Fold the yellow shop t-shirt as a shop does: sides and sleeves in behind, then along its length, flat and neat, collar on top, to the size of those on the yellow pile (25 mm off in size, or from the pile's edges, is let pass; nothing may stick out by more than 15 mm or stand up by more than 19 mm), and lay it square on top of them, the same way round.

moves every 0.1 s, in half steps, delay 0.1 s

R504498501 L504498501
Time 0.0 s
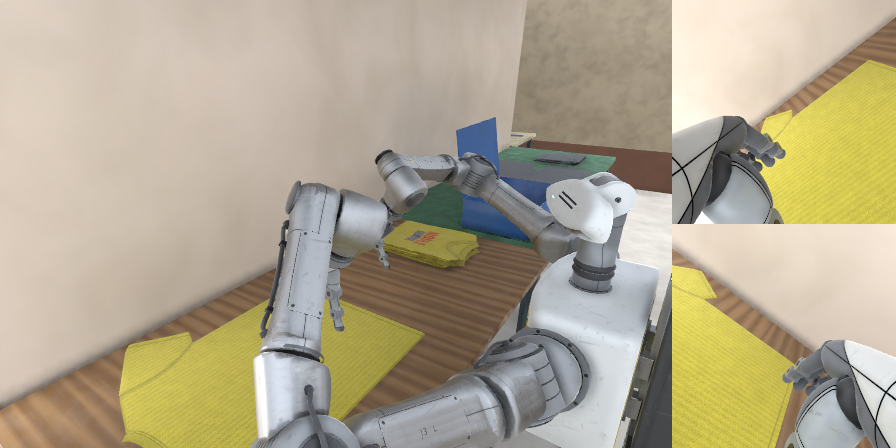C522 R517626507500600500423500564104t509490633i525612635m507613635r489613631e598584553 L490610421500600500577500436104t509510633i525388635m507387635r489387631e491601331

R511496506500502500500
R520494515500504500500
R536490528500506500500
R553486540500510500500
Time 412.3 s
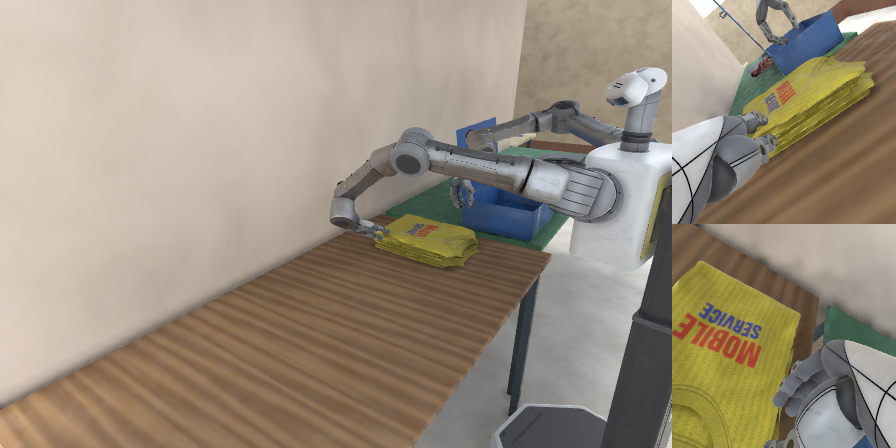C522 R624643658517596478441528576032t515526634i525575635m506575635r489576631e713561663 L528665601510599514442517421039t531395601i529345604m504334610r481343606e552562533

R477526478
R477528476
R477528476
R477528478
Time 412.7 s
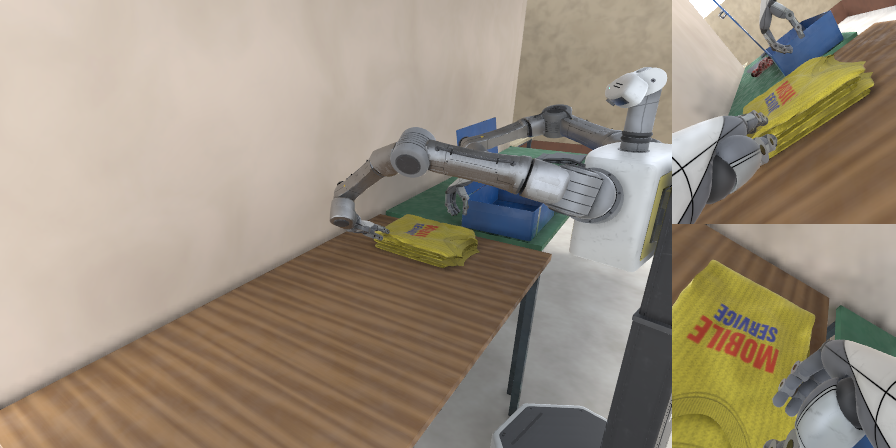C522 R619649653517596478441528576032t515526634i525575635m506575635r489576631e706565662 L528665601510599514442517421039t531395601i529345604m504334610r481343606e552562533

R477528478
R477528478
R477528478
R477530478
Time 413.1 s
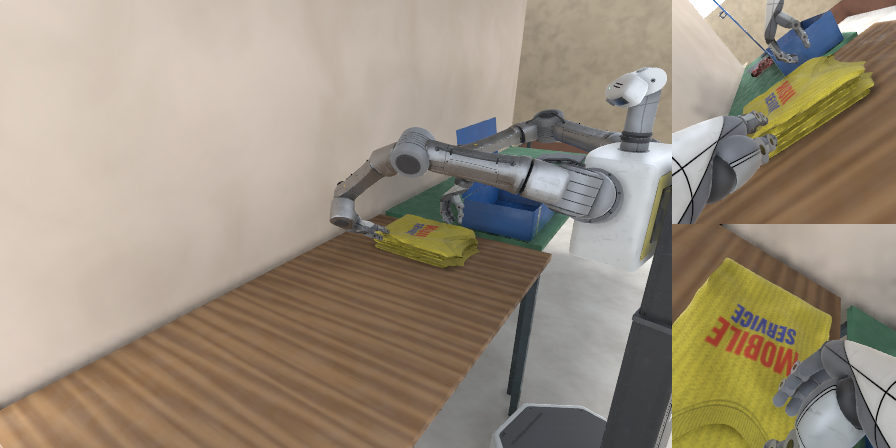C522 R612656648517596478441528576032t515526634i525575635m506575635r489576631e699569661 L528665601510599514442517421039t531395601i529345604m504334610r481343606e552562533

R479530479
R482526483
R488520486
R494516489
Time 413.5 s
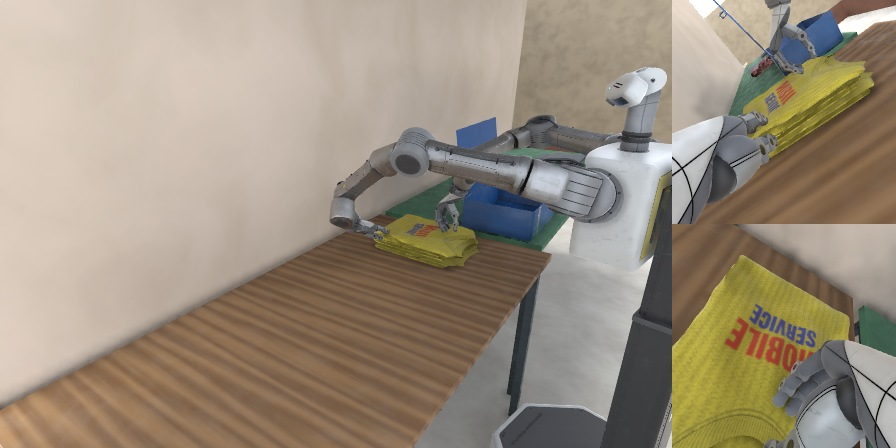C522 R607663644517596478441528576032t515526634i525575635m506575635r489576631e692574659 L528665601510599514442517421039t531395601i529345604m504334610r481343606e552562533

R497516493
R500518498
R502518498
R502516498
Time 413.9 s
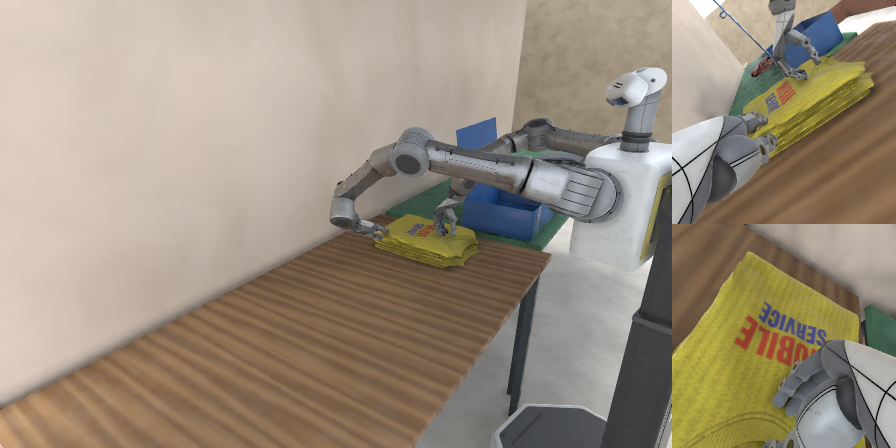C522 R606667642517596478441528576032t515526634i525575635m506575635r489576631e690576658 L528665601510599514442517421039t531395601i529345604m504334610r481343606e552562533

R502510500
R504506501
R506502501
R508500503
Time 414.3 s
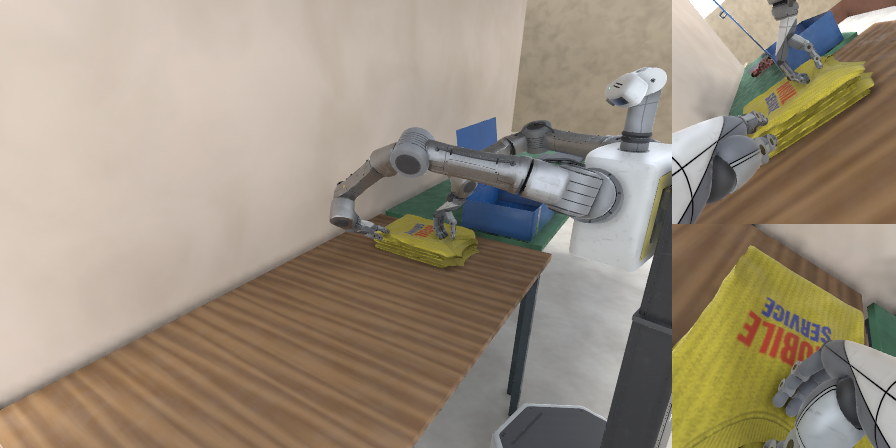C522 R606669642517596478441528576032t515526634i525575635m506575635r489576631e689578658 L528665601510599514442517421039t531395601i529345604m504334610r481343606e552562533

R509500505
R509500507
R509500507
R507500505
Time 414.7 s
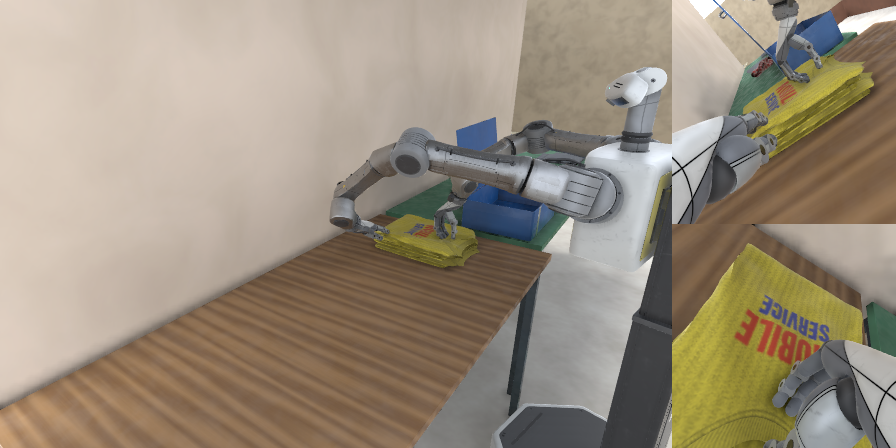C522 R607670643517596478441527576032t515526634i525574635m506575635r489576631e690578658 L528665601510599514442517421039t531395601i529345604m504334610r481343606e552562533

R507500505
R507500505i499501501
Rm500500501
hold
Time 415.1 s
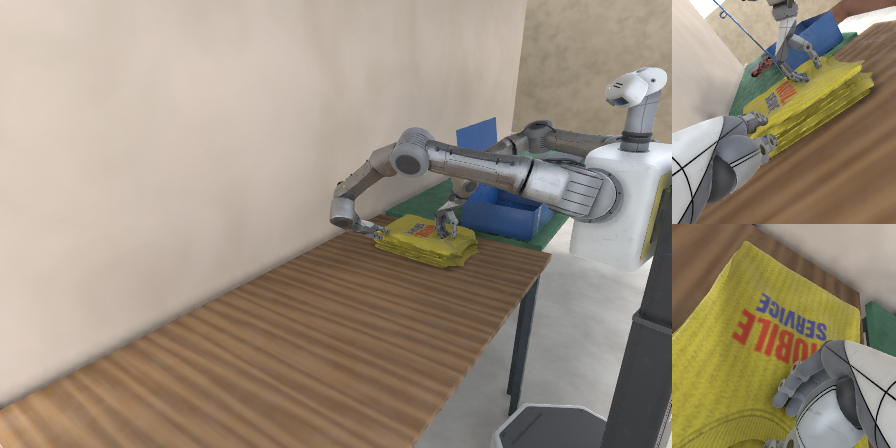C522 R608670645517596478441527576032t515526634i525574635m506575635r489576631e691578659 L528665601510599514442517421039t531395601i529345604m504334610r481343606e552562533

hold
hold
R504494501i500502500m500501500
R504488501
R504482501
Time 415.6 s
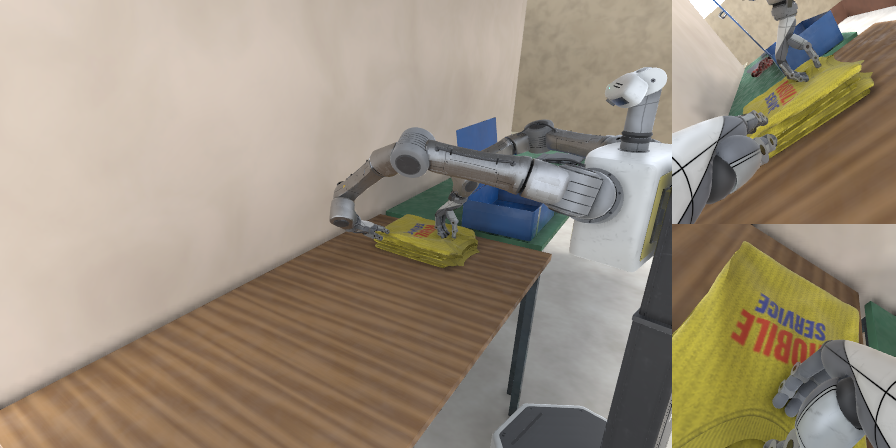C522 R608669645517596478441527576032t515526634i524575636m506575636r489576631e692578659 L528665601510599514442517421039t531395601i529345604m504334610r481343606e552562533

R504478499
R504476499m500500499
R506476501i500499500
R512468504
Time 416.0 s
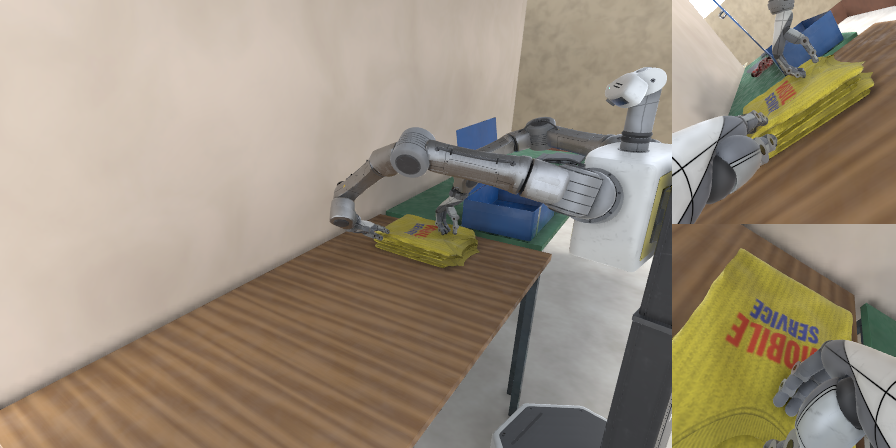C522 R608665645517596478441527576033t515526634i524576636m506575635r489576631e693575659 L528665601510599514442517421039t531395601i529345604m504334610r481343606e552562533

R515460506
R519458509
R523458511
R524460516
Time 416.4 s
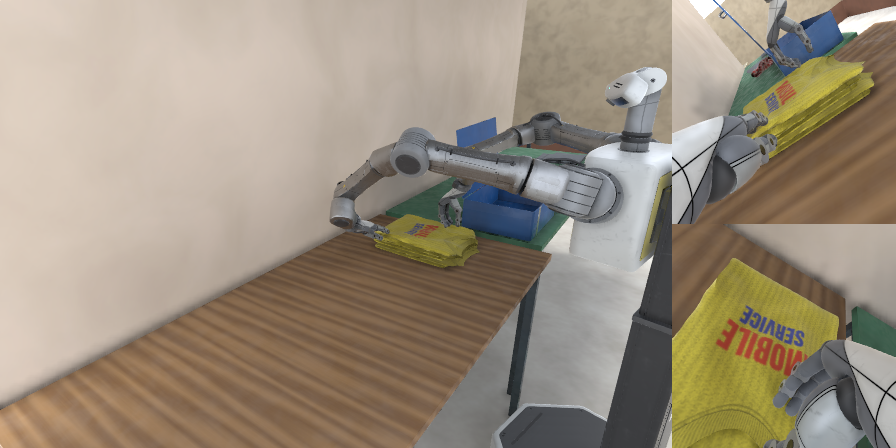C522 R611657647517596478441527576032t515526634i524575636m506575635r489576631e697571660 L528665601510599514442517421039t531395601i529345604m504334610r481343606e552562533

R526462518
R528462518
R529462521
R531464521
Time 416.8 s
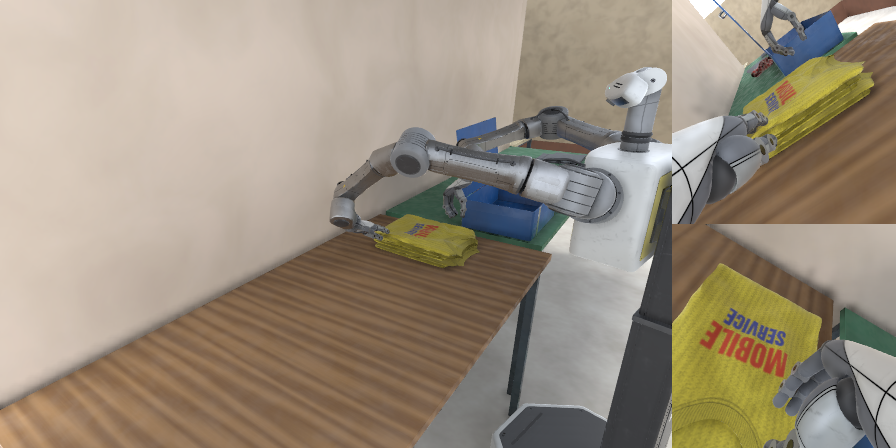C522 R616649651517596478441527576032t515526634i524575636m506575635r489576631e703566662 L528665601510599514442517421039t531395601i529345604m504334610r481343606e552562533

R533466523e534482505
R535468525e532480503
R534470527
R536472528
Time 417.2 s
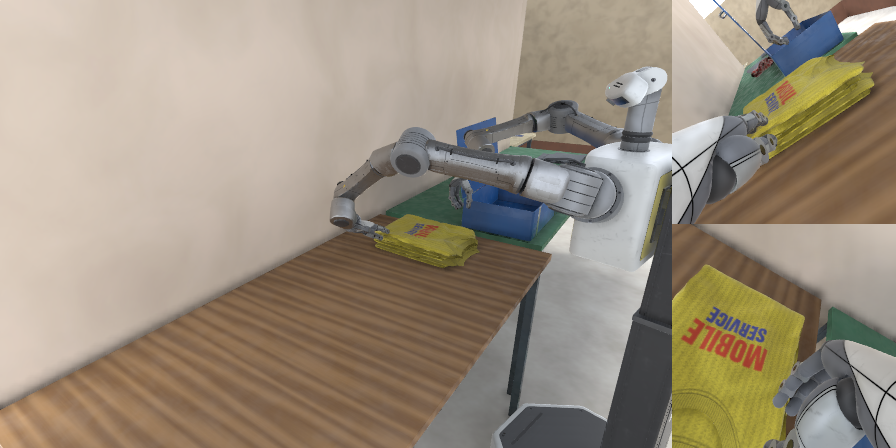C522 R623642656517596478441527576032t515526634i524575636m506575635r489576631e712561663 L528665601510599514442517421039t531395601i529345604m504334610r481343606e552562533

R536476528
R529482523
R520488515
R511494506
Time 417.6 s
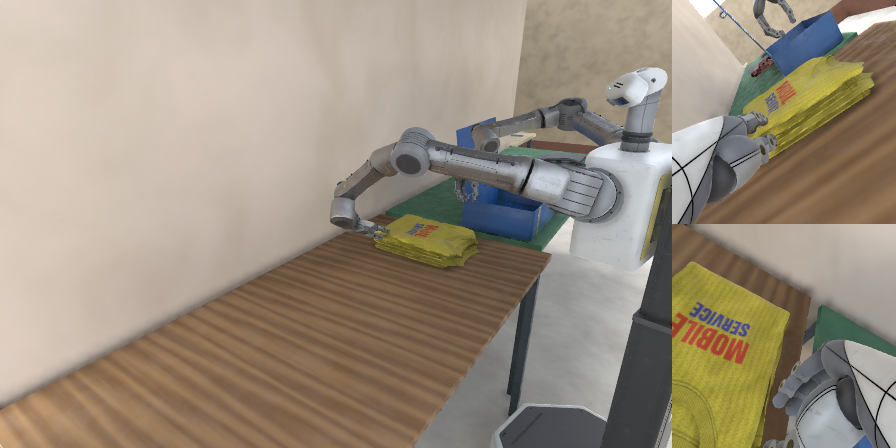C522 R629638661517596478441527576032t515526634i524575636m506575635r489576631e720558663 L528664601510599514442517421039t531395601i529345604m504334610r481343606e552562533

hold
hold
R501500494
R502504486
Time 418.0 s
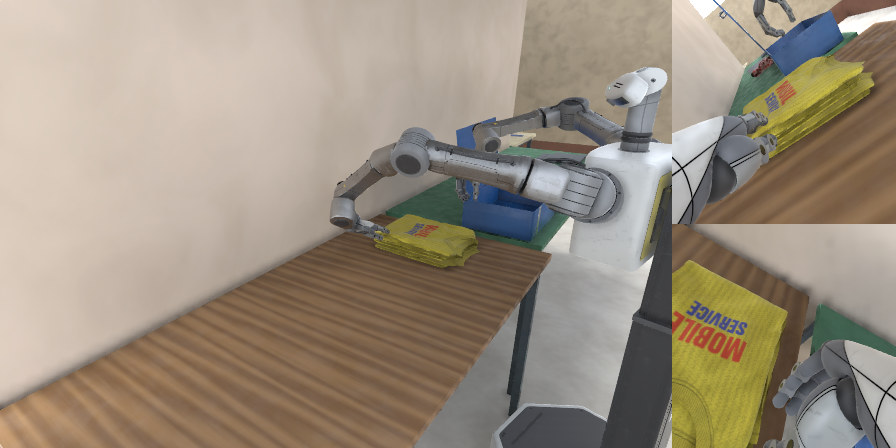C522 R630637662517596478441528576032t515526634i524575636m506575635r489576631e721558663 L528665601510599514442517421039t531395601i529345604m504334610r481343606e552562533

R504508476
R504510470
R505512466
R505514464
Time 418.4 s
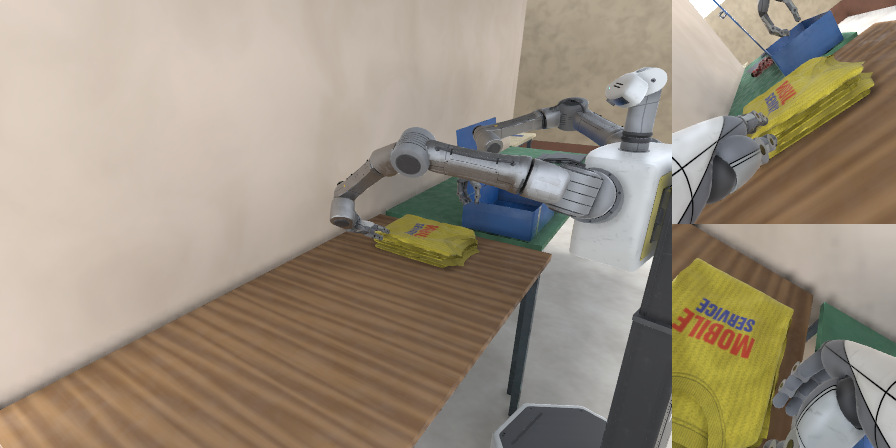C522 R631639657517596478441527576032t515526634i524575636m506575635r489576631e721558663 L528665601510599514442517421039t531395601i529345604m504334610r481343606e552562533

R506514462
R506512462
R503512464
R503512468
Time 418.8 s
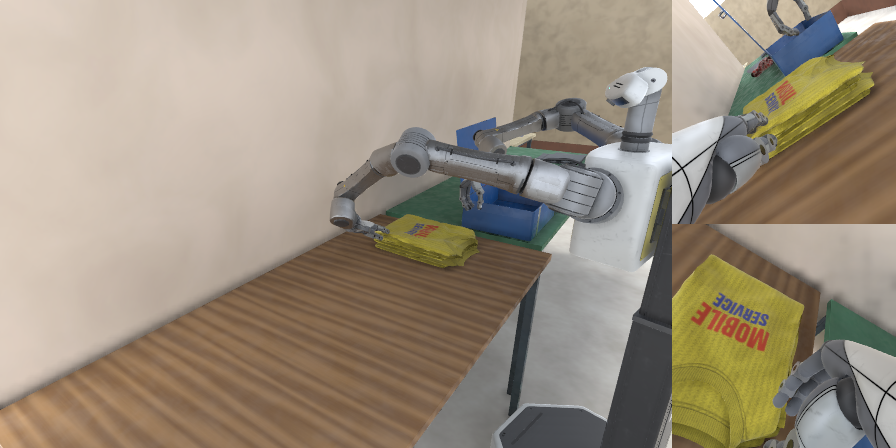C522 R631643649517596478441527576032t515526634i524575636m506575635r489576631e719559663 L528665601510599514442517421039t531395601i529345604m504334610r481343606e552562533

R504510474
R505506482
hold
hold
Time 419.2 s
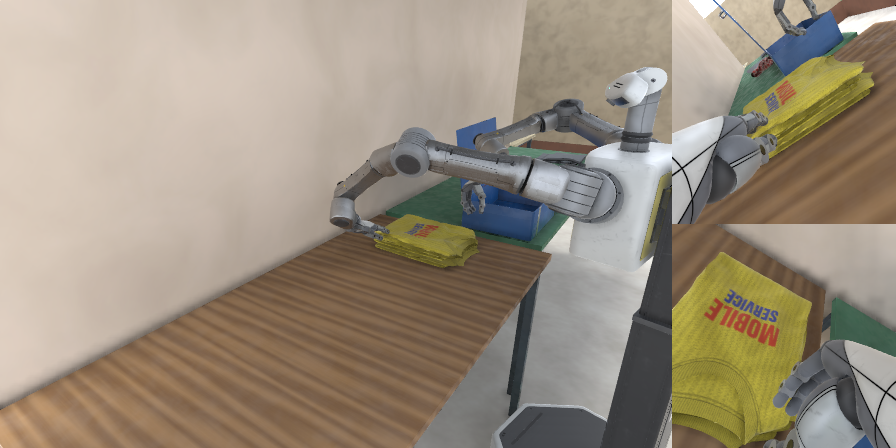C522 R632645645517596478441527576032t515526634i524575636m506575635r489576631e717560663 L528665601510599514442517421039t531395601i529345604m504334610r481343606e552562533

R502498498
hold
R502500498
R500504500
R496512501
R491524505
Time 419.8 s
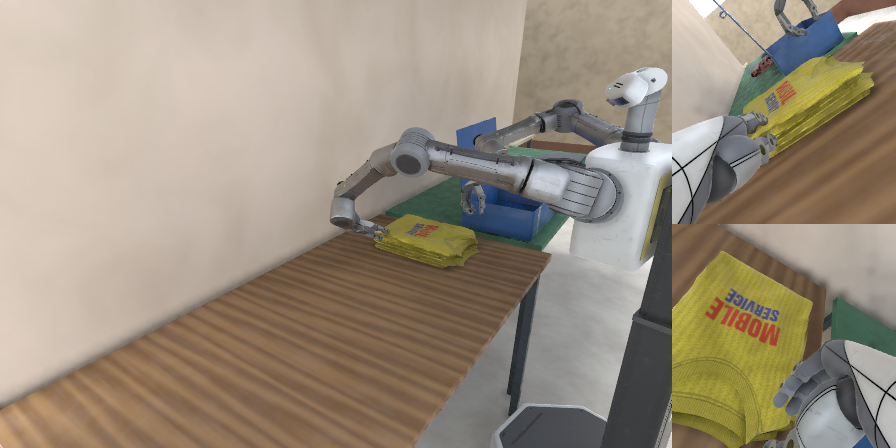C522 R631646645517596478441528576032t515526634i524575636m506575635r489576631e717560663 L528665601510599514442517421039t531395601i529345604m504334610r481343606e552562533

R489532506
R489536506
R489538506
R489540506
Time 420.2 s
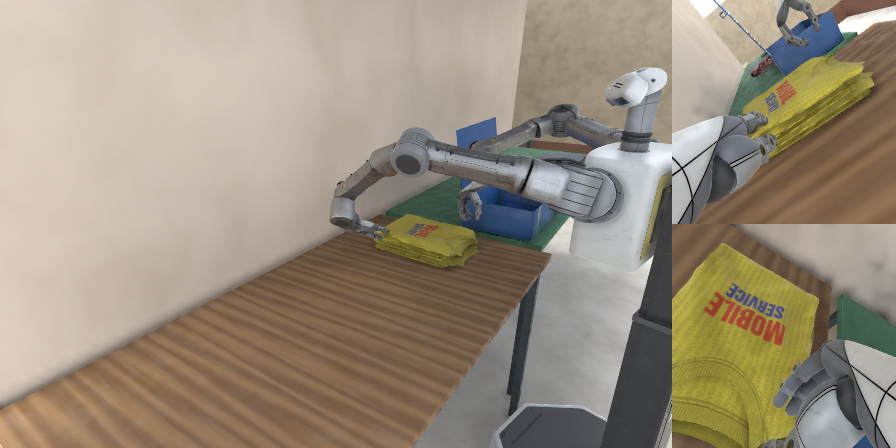C522 R629653646517596478441528576032t515526634i524575636m506575635r489576631e713564664 L528665601510599514442517421039t531395601i529345604m504334610r481343606e552562533

R493540505
R495538503
R497536504
R497528504
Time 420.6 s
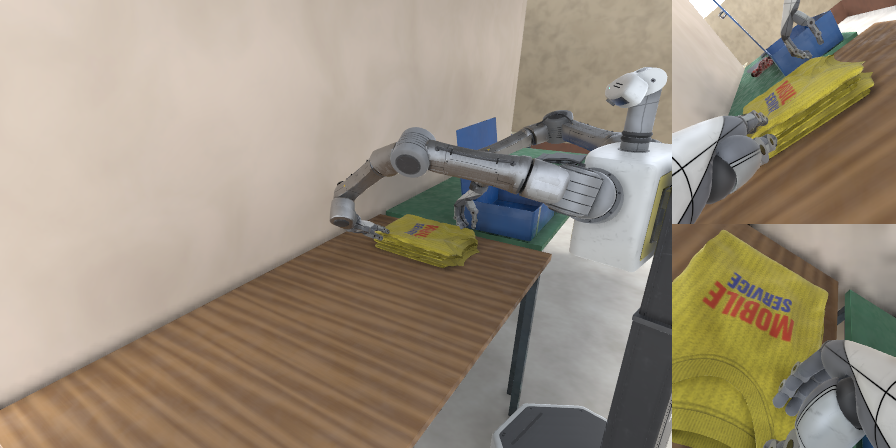C522 R627662648517596478441528576032t515526634i524575636m506575635r489576631e710570664 L528665601510599514442517421039t531395601i529345604m504334610r481343606e552562533

R500520500e486510498
R502518498
R502518498
R502518498
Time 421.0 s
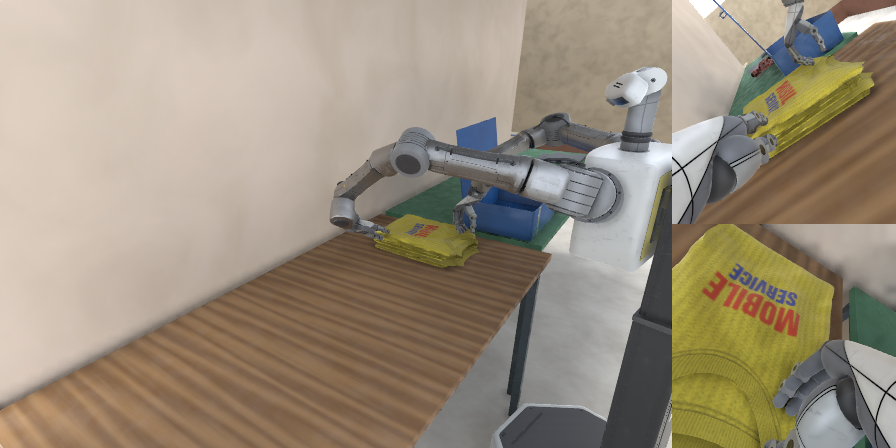C522 R626667648517596478441528576032t515526634i524575636m506575635r489576631e708572664 L528665601510599514442517421039t531395601i529345604m504334610r481343606e552562533

R502514500
R502510500
R502506498
R501504496i501501500m500500501
